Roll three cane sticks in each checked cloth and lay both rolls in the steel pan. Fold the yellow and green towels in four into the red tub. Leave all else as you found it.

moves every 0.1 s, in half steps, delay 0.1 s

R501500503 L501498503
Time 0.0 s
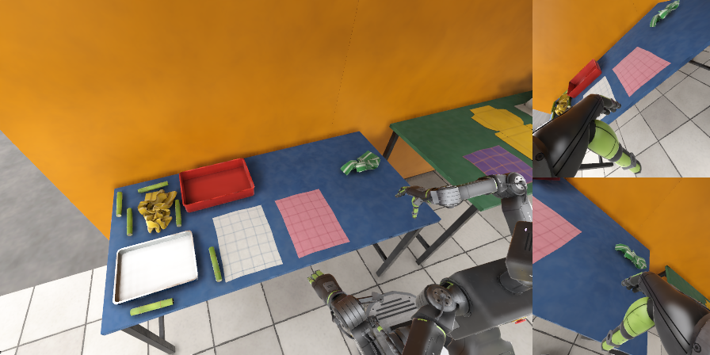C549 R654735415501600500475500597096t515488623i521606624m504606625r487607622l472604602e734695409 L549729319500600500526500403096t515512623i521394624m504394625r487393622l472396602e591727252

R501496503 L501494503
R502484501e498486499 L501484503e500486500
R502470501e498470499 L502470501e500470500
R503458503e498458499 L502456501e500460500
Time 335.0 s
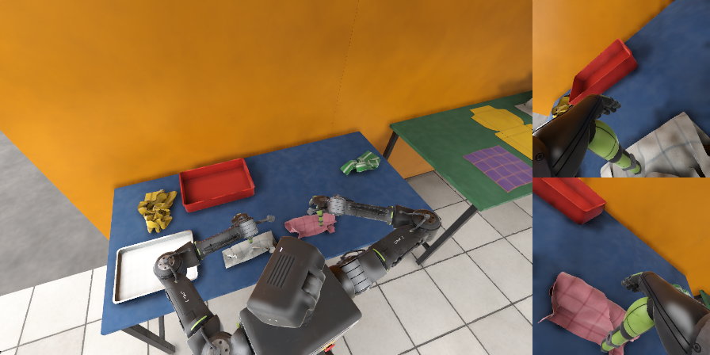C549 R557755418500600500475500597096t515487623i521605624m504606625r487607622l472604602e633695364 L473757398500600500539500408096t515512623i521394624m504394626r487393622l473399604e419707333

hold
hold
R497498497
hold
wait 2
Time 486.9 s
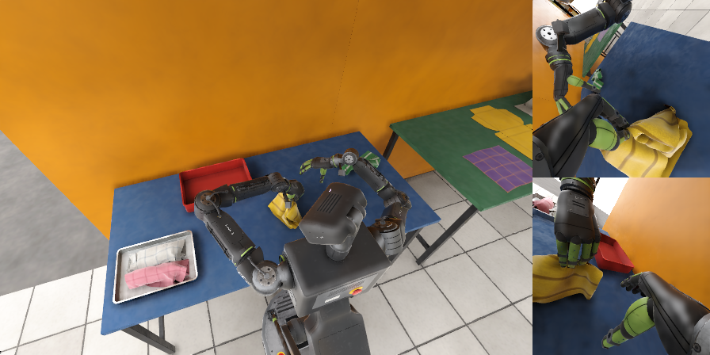C549 R555742465471596500408473528096t515491624i521602625m504602625r487603622l473598606e644734416 L529746435492597521406500466000t515463625i522449626m506450626r488453621l472451610e446685381

R475492497495472496500 L500500496510500502500
R476492495493472495500 L500500496510500502500
R476492495493470495500 L499498497511500504500
R476494495493472495500 L500498496511500504500
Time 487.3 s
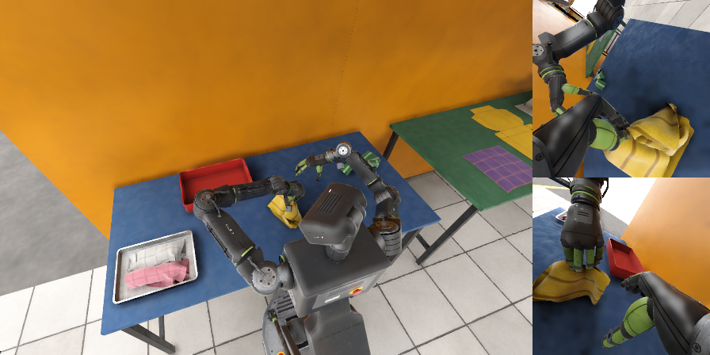C549 R550741464476596490403476508096t515491624i521602625m504602625r487603622l473598606e634733422 L529746435490596528406501465000t515463625i522449626m506450626r488453621l472451610e446683380

R478492496495476496500 L500500496509500504500
R482492497495478496500 L500500496507500503500
R486494497496484499500
R491496496498490499500 L499498497504500501500
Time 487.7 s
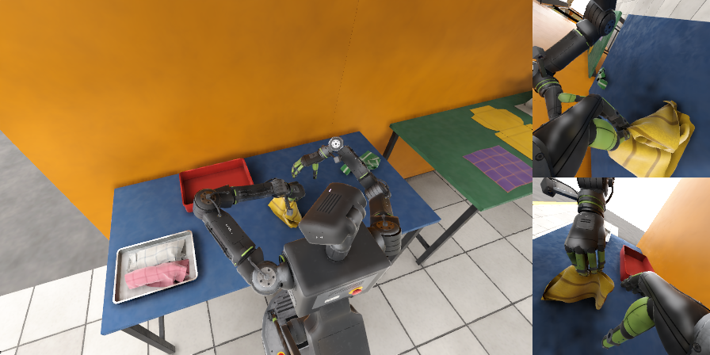C549 R546740464481596481403479490096t515491624i521602625m504602625r487603622l473598606e623729428 L529746435488593534406500465000t515463625i522449626m506450626r488453621l472451610e446682380

R495498496498494499500 L499498497
R499498497
hold
hold
hold
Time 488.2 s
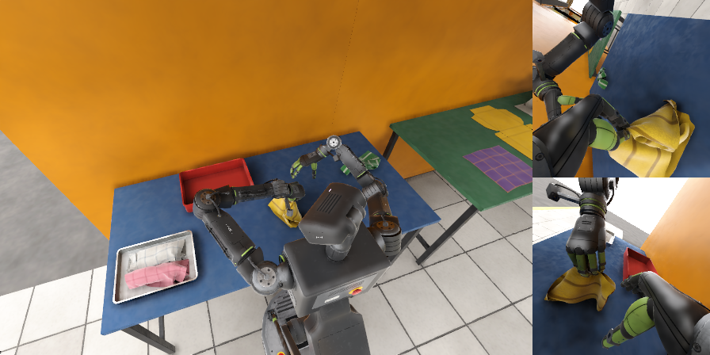C549 R545739463482596480403479487096t515491624i521602625m504602625r487603622l473598606e621729429 L529746435487593535406500465000t515463625i522449626m506450626r488453621l472451610e446682380

R490498494501498498500
R476498489501496496500
R463498484502494494500
R456496481503492493500
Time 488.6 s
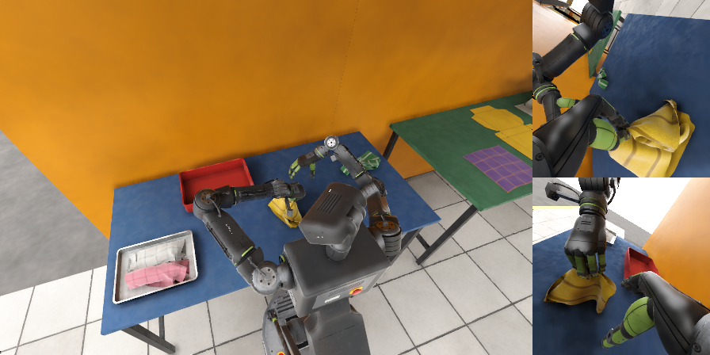C549 R541740462485597480403482485096t515491624i521602625m504602625r487603622l473598606e618728430 L529746435487593535406500465000t515463625i522449626m506450626r488453621l472451610e446682380

R451496477503490493500
R452498475503488493500
R454500476503490493500
R456506474503490493500
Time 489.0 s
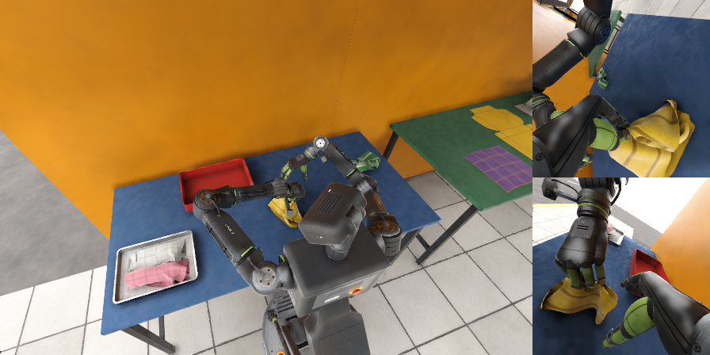C549 R532740458492598481403487477096t515491624i521602625m504602625r487603622l473598606e611727432 L529746435487593535406500465000t515463625i522449626m506450626r488453621l472451610e446682380

R463516475503492493500
R470528478503494493500
R482538480
R493542484501498498500
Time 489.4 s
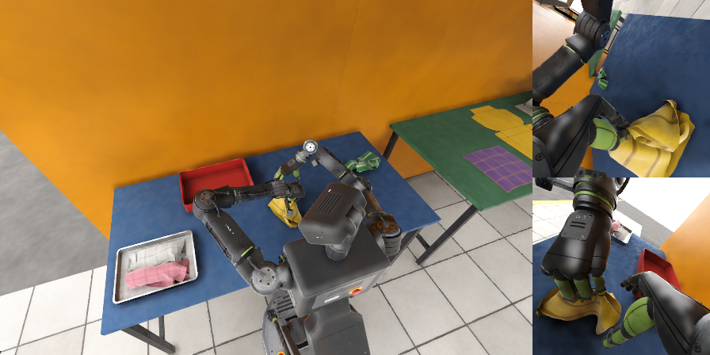C549 R525745453498598482404493472096t515491624i521602625m504602625r487603622l473598606e604727432 L529746435487593535406500465000t515463625i522449626m506450626r488453621l472451610e446682380

R500540489
R501534492
R502526494
R501518496
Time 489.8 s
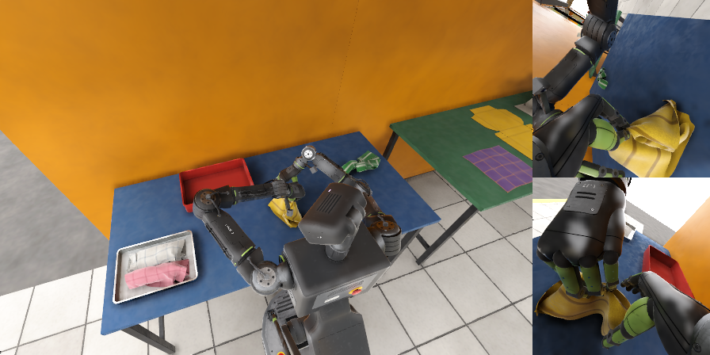C549 R524753451499598482404494471096t515491624i521602625m504602625r487603622l473598606e604732430 L529746435487593535406500465000t515463625i522449626m506450626r488453621l472451610e446682380

hold
hold
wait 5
R501498498t500506500i500494500m500496500r500496500l499494503
hold
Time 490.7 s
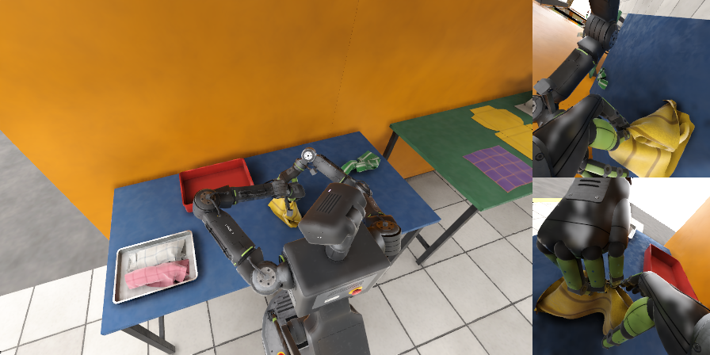C549 R525755451499598482404493471095t515492624i521602625m504602625r487603622l473598606e605733430 L529746435487593535406500465000t515463625i522449626m506450626r488453621l472451610e446682380

Ri500495500m500495500r500496500
Rt500505500i500495500m500495500r500495500l500495501
R501498498t500506500i500495500m500495500l500495501
Rt500506500i500495500m500495500r500495500l500495501
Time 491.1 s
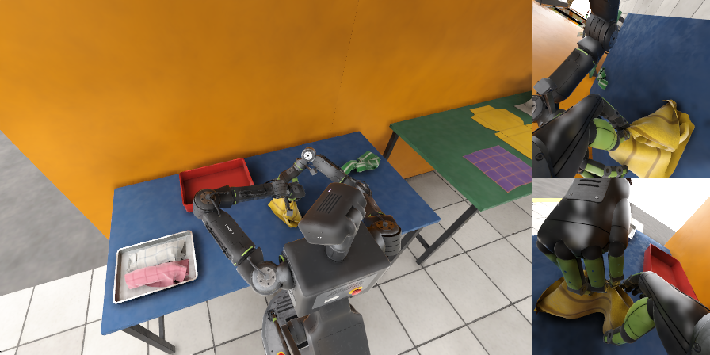C549 R525755451499598482404493471081t515499624i521594625m504596625r487597622l473589609e605733430 L529746435487593535406500465000t515463625i522449626m506450626r488453621l472451610e446682380

Rt500505500i500495500m500495500r500495500l500499499
Rt500505500i500495500m500495500r500495500
Rt500505500i500495500m500495500r500495500l499503498
Rt500505500i500495500m500495500r500495500l499503498
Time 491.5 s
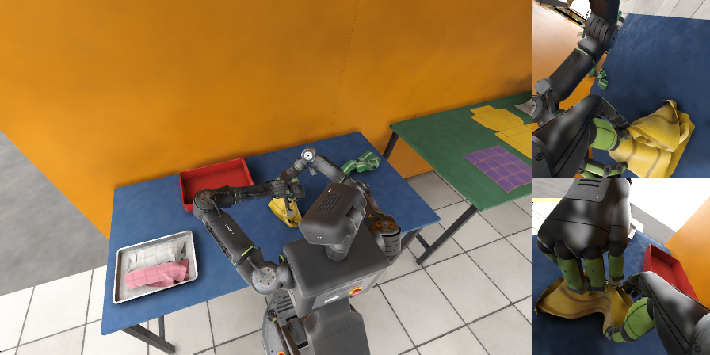C549 R525755451499598482404493471070t515505624i521588625m504590625r487592622l474583611e605733430 L529746435487593535406500465000t515463625i522449626m506450626r488453621l472451610e446682380

Rt500505500i500495500m500495500r500495500l499503498
Rt500505500i500495500m500495500r500495500l499508498
Rt500505500i500495500m500495500r500495500
Rt500504500i500495500m500495500r500495500
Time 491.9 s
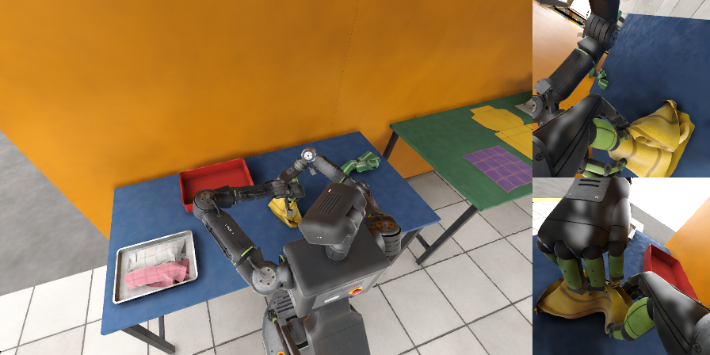C549 R525755451499598482404493471056t515511624i521582625m504584625r487585622l473586610e605733430 L529746435487593535406500465000t515463625i522449626m506450626r488453621l472451610e446682380

Rt500504500i500495500m500495500r500495500
Rt500504500i500495500m500495500r500495500
Rt500504500i500495500m500495500r500495500
Rt500504500i500495500m500495500r500495500
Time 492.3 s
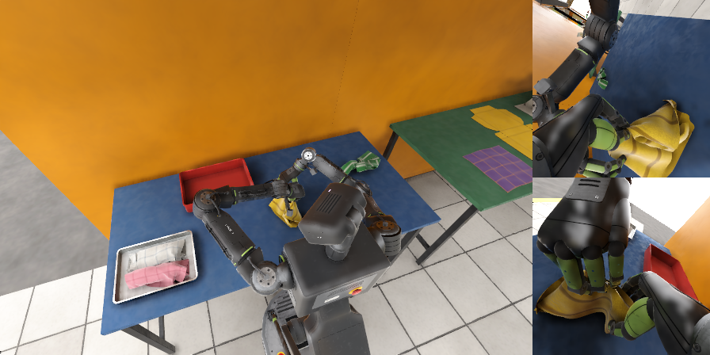C549 R525755451499598482404493471047t515515624i521577625m504579626r487580622l473590609e605733430 L529746435487593535406500465000t515463625i522449626m506450626r488453621l472451610e446682380

Ri500495500m500495500r500495500
Rt500503500i500495500m500495500r500495500
Rt500499500i500495500m500495500r500495500
Ri500495500m500495500r500495500
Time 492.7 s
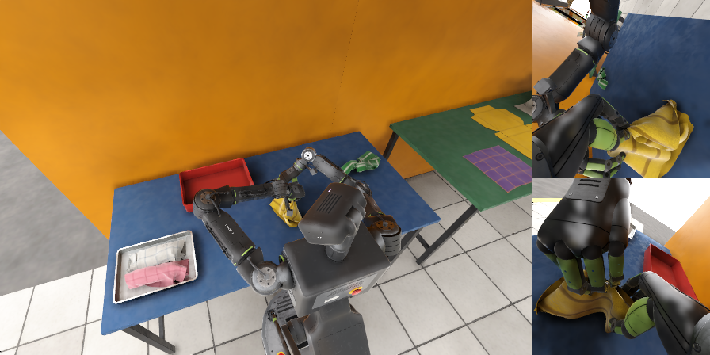C549 R525755451499598482404493471037t515519624i521570625m504572625r487574622l473591609e605733430 L529746435487593535406500465000t515463625i522449626m506450626r488453621l472451610e446682380

Ri500495500m500495500r500495500
Ri500495500m499495500r500495500
Ri500495500m499495500r500495500
Ri500495500m500495500r500495500
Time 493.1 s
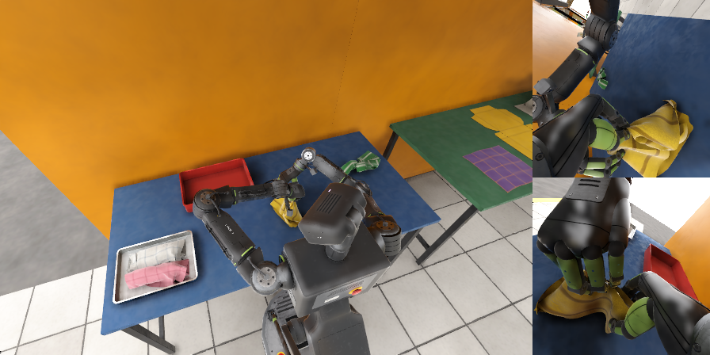C549 R525755451499598482404493471032t515518624i521564625m504566626r488567622l472590609e605733430 L529746435487593535406500465000t515463625i522449626m506450626r488453621l472451610e446682380

Ri500495500m500494500r500495500
Ri500495500m500494500r500495500
Ri500494500m500494500r500494500
Ri500494500m500494500r500494500
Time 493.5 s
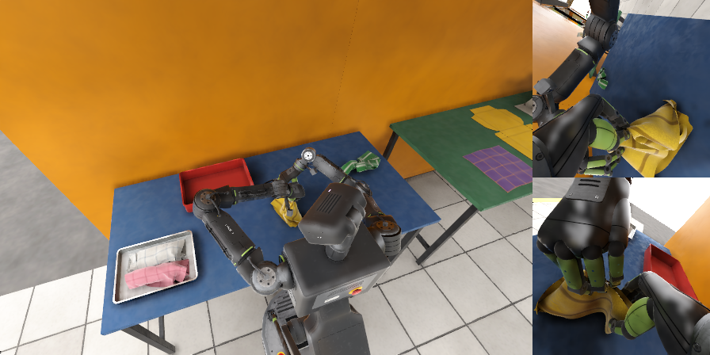C549 R525755451499598482404493471026t515518624i521559626m504560626r488562622l472590609e605733430 L529746435487593535406500465000t515463625i522449626m506450626r488453621l472451610e446682380

Ri500494500m500494500r500494500
Ri500494499m500494499r500494500
Ri500494499m500494500r500494500
Ri500495499m500494500r500494500
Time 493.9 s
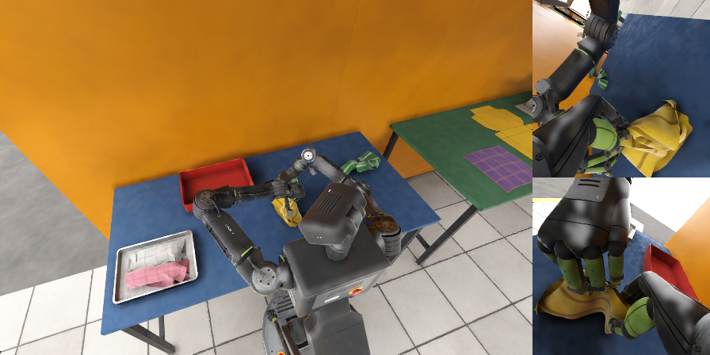C549 R525755451499598482404493471020t515518624i521552626m504553626r488555622l472590609e605733430 L529746435487593535406500465000t515463625i522450626m506450626r488453621l472451610e446682380

Rt500509499m500499499r500494500
Rt501524495i499490496m501496497l500499500
Rt503536489i498484492m501493495
Rt503533488i497483491m501491496l500498501
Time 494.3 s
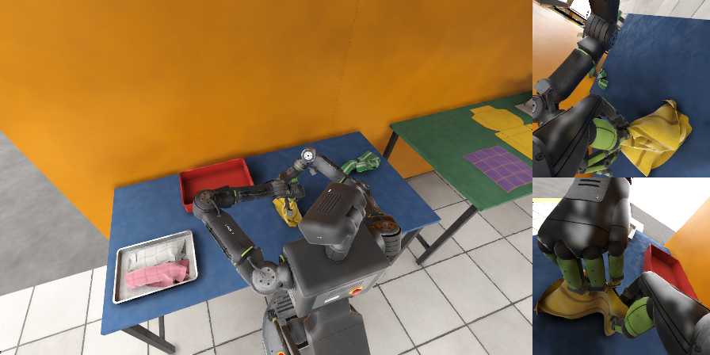C549 R525755451499598482404493471007t515526623i521546624m504548624r488548622l472590609e605733430 L529746435487593535406500465000t515463625i522450626m506450626r488453621l472451610e446682380

Rt503529488i497484491m501490496l500497501
Rt504529488i498483491
Rt504530488l500499500
Rt504531487
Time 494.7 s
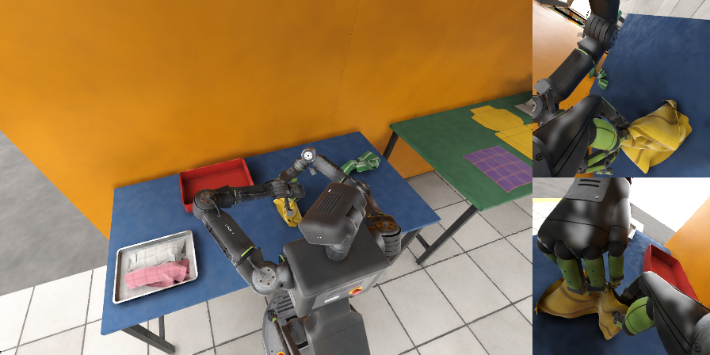C549 R525755451499598482404493471001t515531623i521546624m502547625r488547622l472587610e605733430 L529746435487593535406500465000t515463625i522450626m506450626r488453621l472451610e446682380

hold
Rt504531487l500499500
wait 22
Lt505465482i497520490m499511493r500498500l499498500
Lt502484493i499501499m498499498r499489501l498491501
Lt500507499i499487500m497485499r499476502l499480501
Lt500516500i499481500m496479501r500483500l500478500
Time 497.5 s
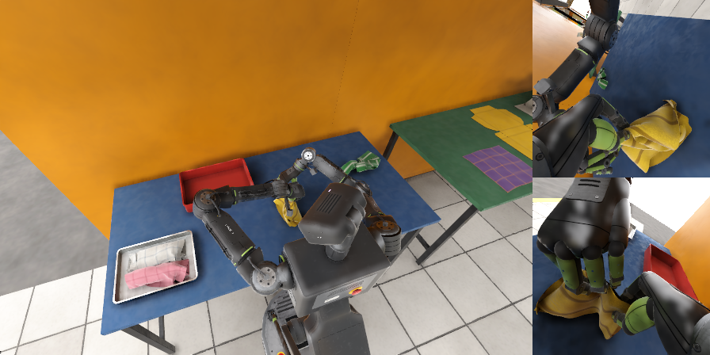C549 R525755451499598482404493471000t515531623i521547625m502547625r488547622l472586610e605733430 L529746435487593535406500465000t515462624i522449626m509449626r487450622l472449610e446682380

Lt500520501i499481499m497483499r501491499l501485499
Lt500513501i500488500m499490500r501494499l501492499
Lt500504500i500496499m500498499l501497499
Lt500499500
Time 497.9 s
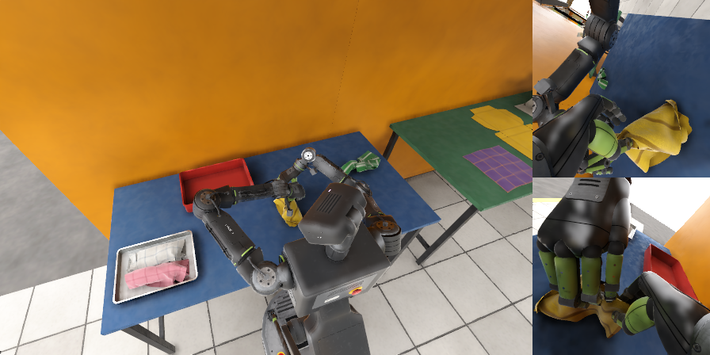C549 R525755451499598482404493471000t515531623i521547625m502547625r488547622l472586610e605733430 L529746435487593535406500465035t515479624i521428626m504429625r488431622l472427610e446682380

Li500501500
hold
hold
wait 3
L501488492
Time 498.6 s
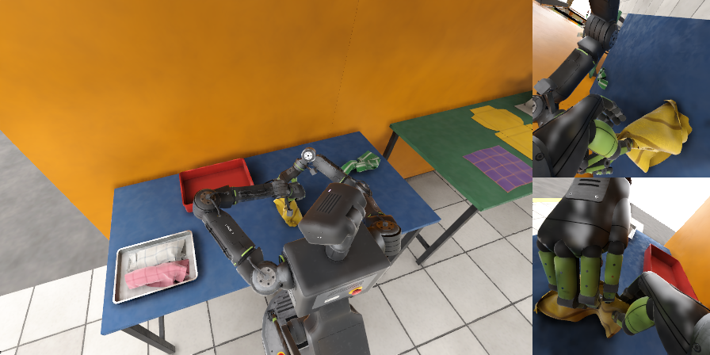C549 R525755451499598482404493471000t515531623i521547625m502547625r488547622l472586610e605733430 L529746435487593535406500465034t515477624i521429625m504429625r488428622l472426609e446682380

L503476486501500498500
L502462477
L503452471500502496500
L496450471497500492500e481474471
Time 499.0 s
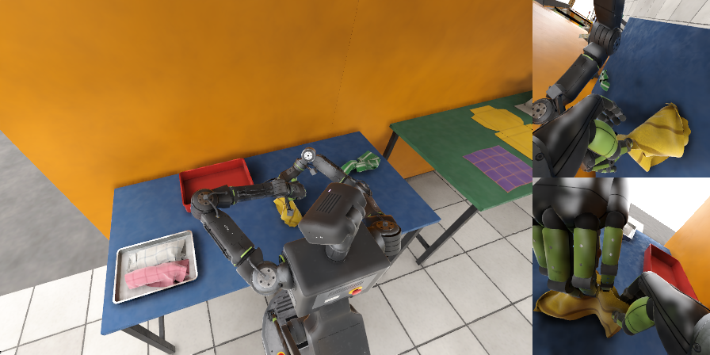C549 R525755451499598482404493471000t515531623i521547625m502547625r488547622l472586610e605733430 L529739431489593535406502466033t515477624i521429625m504429625r488428622l472426609e444679377

L485454473491496490500
L471460476487496489500
L462468477487496490500
L459476480488496491500
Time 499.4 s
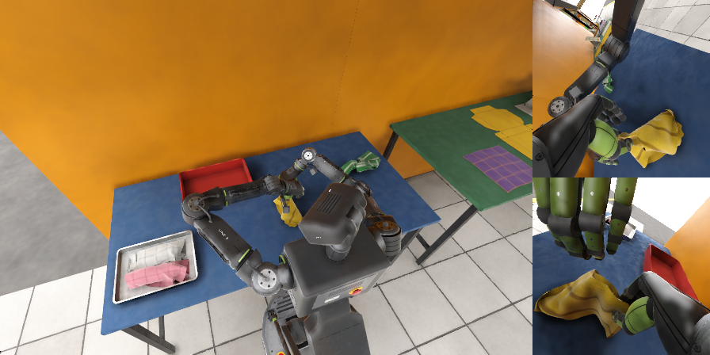C549 R525755451499598482404493471000t515531623i521547625m502547625r488547622l472586610e605733430 L525731426495596529407506463033t515477624i521429625m504429625r488428622l472426609e440676371

L463484484491496495500
L472490489493496495500
L481492493
L491496496498500499500
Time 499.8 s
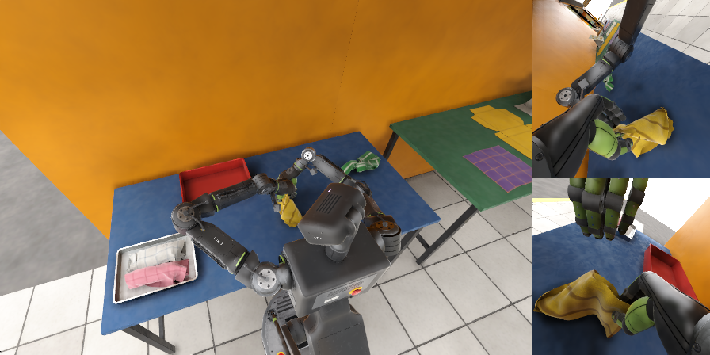C549 R524755451499598482404493471000t515531623i521547625m502547625r488547622l472586610e605733430 L518728422499597523409509460033t515477624i521429625m504429625r488428622l472426609e433679363

hold
hold
hold
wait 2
R502488494504498501500e507492503 L491496496496498499500t500512500i500488500m500488500r500488500l500488500
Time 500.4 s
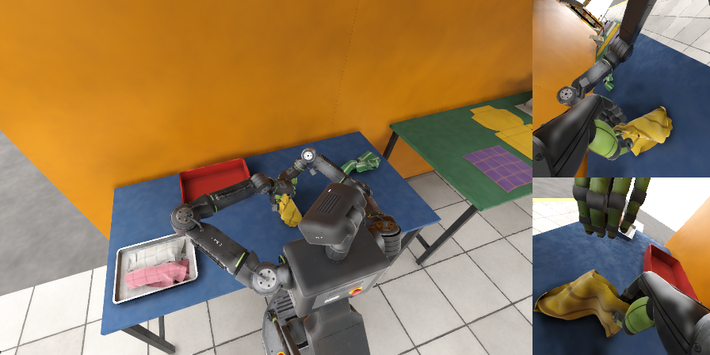C549 R525755451499598482404494471000t515531623i521547625m502547625r488547622l472586610e605733430 L517728422499597523408508461033t515477624i521429625m504429625r488428622l472426609e432679362

R505478491509496504500 L480492496491494496500t500520500i500480500m500482500r500486500l501484500
R507468488515494506500 L468488494487492495500m500482500r500486500
R506462485519492507500 L460484493483492493500r500489499
R507456483521492506500 L453484494481490493500l499496499e484508475
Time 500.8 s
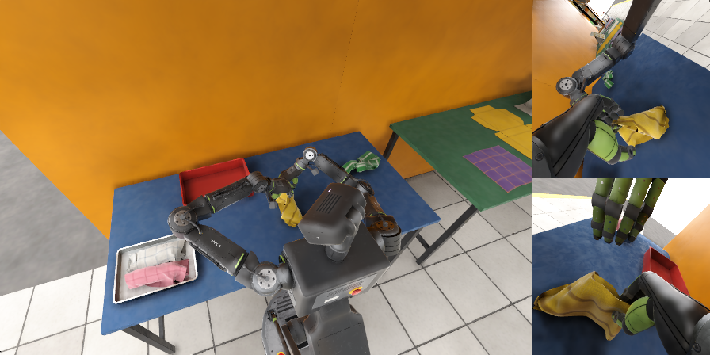C549 R525750450496599490406493467000t515531623i521547625m502547625r488547622l472586610e608731430 L512727421501599515410508456069t515495625i521411626m504411625r488414622l473410609e429682358

R507456483519492505500 L452484496480490492500l499497499e487506478
R507458483519492507500 L456482498480490492500r500499500e489506483
R507460483520492508500 L459482501480490492500
R508460484520492508500 L463482503480488492500
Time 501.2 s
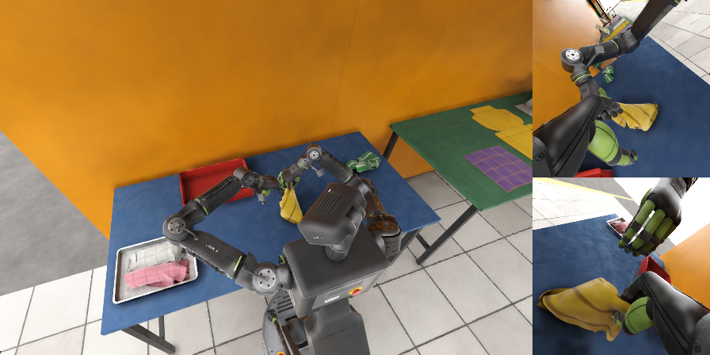C549 R526742447492600503408494462000t515531623i521547625m502547625r488547622l472586610e611729431 L503724420507600502414507449073t515497624i521409625m504409625r488409621l472408608e427683354

R507460483519492507500 L464482503480488492500
R507458483519492507500t504531486 L467482507480490492500
R507460483519490507500 L471482508479490494500
R507464483519488507500 L479482511479490494500
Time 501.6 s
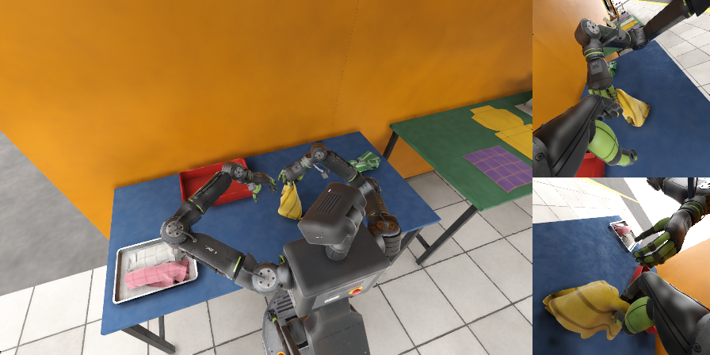C549 R527734445486597517411495455000t516531623i521547625m502547625r488547622l472586610e613727431 L495720421514598488419504442073t515497624i521409625m504409625r488409621l472407608e426684353

R508464486516488508500 L485482511481488493500
R507466488513486510500 L487484512483488489500
R505468487511482511500 L488482515486488486500
R506468485511482511500 L489482517487488484500
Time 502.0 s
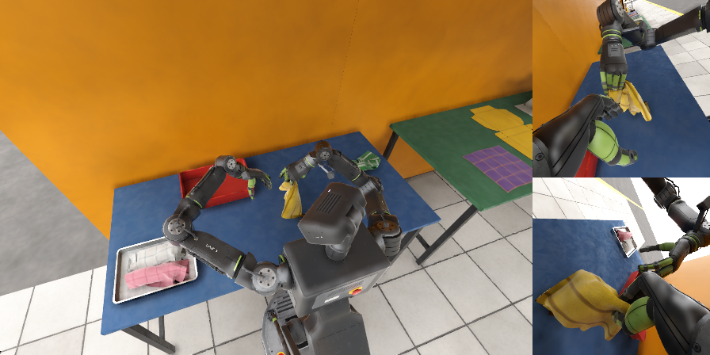C549 R528726442478593528416496446000t516531623i521547625m502547625r488547622l472586610e615725432 L491717423522594475424500435073t515497624i521409625m504409625r488409621l472407608e427684355

R505468487512482509500 L488484519487488484500
R503468486512482509500 L489484522487486484500e506498511
R503468486512482509500 L489482524486486486500
R503470486512482509500 L489482524486488486500
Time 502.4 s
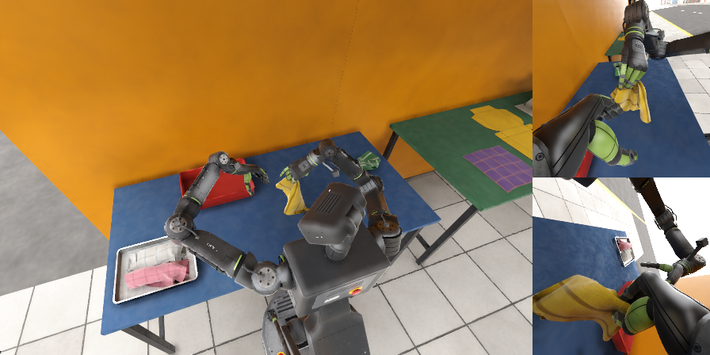C549 R528719439466588532426495433000t516531623i521547625m502547625r488547622l472586610e616723432 L488712428538587468432502427073t515497624i521409625m504409625r488409621l472407608e429685358

R505470487511482511500 L490484526487488484500
R503470486509482510500 L488482530487486484500
R502470488512484509500 L490482532487486484500
R502470488512484509500 L490482532487488484500e514520531
